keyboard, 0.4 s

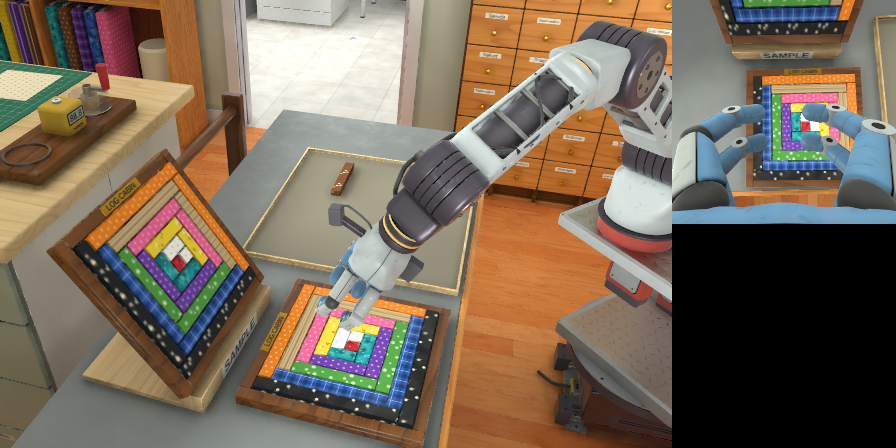R 13 600 663, -48 86 13, 28 1 96, 36, tips 18 -26 130, 18 26 131, -18 26 130, -18 -26 131. Base. Camera 758, 1 58 82, 100 -2 0

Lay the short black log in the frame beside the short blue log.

> d33 w57 k1 l3
